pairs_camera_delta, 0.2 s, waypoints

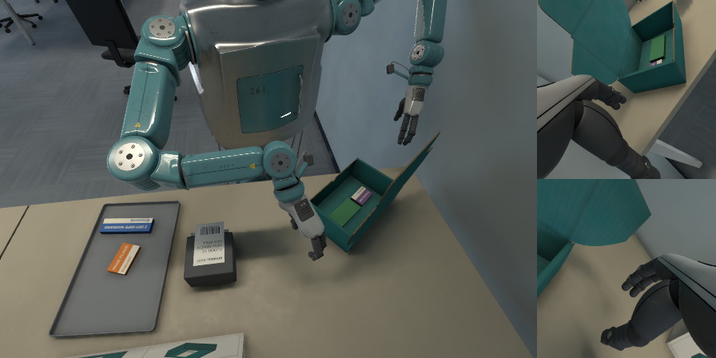R 89 144 608, 1 62 78, 52 66 -53, 63, tips 15 8 124, 21 86 126, 4 86 125. L 431 -165 822, 0 62 78, 16 -77 62, 96, tips 15 12 123, 21 -106 124, 4 -106 125. Base. Camera 1464, 0 -62 -78

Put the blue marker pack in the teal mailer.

R: position x=-58 y=+11 z=-10 rotation rx=+0.0 ry=+2.1 rz=+2.8 grip=+1 thumb thumb_x=+0 thumb_y=+0 thumb_z=+0 index index_x=+0 index_y=+0 index_z=+0 middle middle_x=+0 middle_y=+0 middle_z=+0 | L: position x=+0 y=+0 z=+0 thumb thumb_x=+0 thumb_y=+0 thumb_z=+1 index index_x=+0 index_y=+1 index_z=+0 middle middle_x=+0 middle_y=+0 middle_z=+0 | base forward=+0 left=+0 turn_left=+0.0
